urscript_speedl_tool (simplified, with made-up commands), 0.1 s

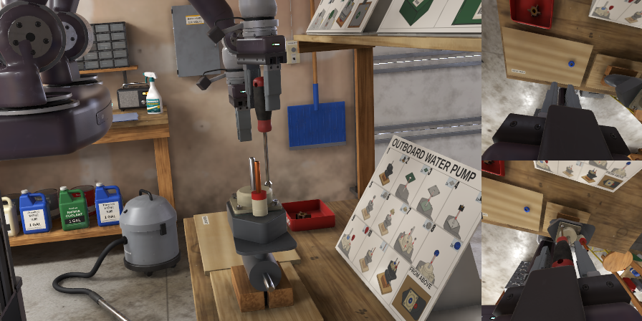R 33 143 1062, -1 100 -1, 54 0 -84, 48. L -9 249 1306, 1 100 0, 14 0 -99, 19. Base. Camera 533, -2 23 97, 100 7 0

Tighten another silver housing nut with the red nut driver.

right: speedl(in_tool([-0.008, -0.002, 0.000, -0.05, -0.02, -2.03]), a=5)
right: rq_move(124)
left: speedl(in_tool([0.000, 0.000, 0.000, 0.00, 0.00, 0.00]), a=5)
left: rq_move(204)
set_base([0.000, 0.000, 0.00])
